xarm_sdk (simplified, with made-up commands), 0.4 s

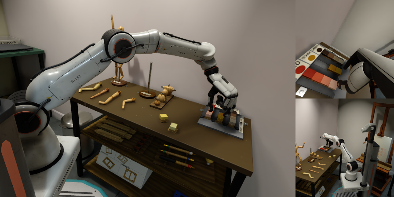R 314 -749 76, 1 0 -100, -59 -81 0, 30, tips 21 30 177, 21 102 178, 9 61 97, -14 58 86, -31 57 79. Base. Camera -404 -333 450, 90 -7 -43, -3 -99 11
arm.set_servo_cartesian([313.8, -749.4, 76.4, -179.8, -0.7, -35.9])
arm.set_gripper_position(185)
arm.move_thumb(21.2, 30.3, 176.7)
arm.move_index(20.9, 101.5, 178.2)
arm.move_middle(9.4, 61.0, 96.9)
arm.move_ring(-14.4, 58.3, 86.0)
arm.move_little(-31.0, 56.7, 78.7)
base.move(0.0, 0.0, 0.0)

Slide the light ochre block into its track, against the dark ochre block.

arm.set_servo_cartesian([309.2, -655.9, 81.6, -179.5, -0.4, -49.3])
arm.set_gripper_position(191)
arm.move_thumb(21.3, 29.9, 176.7)
arm.move_index(21.0, 101.9, 178.2)
arm.move_middle(8.8, 61.4, 105.6)
arm.move_ring(-14.4, 57.3, 93.1)
arm.move_little(-30.2, 56.9, 81.0)
base.move(0.0, 0.1, 0.0)
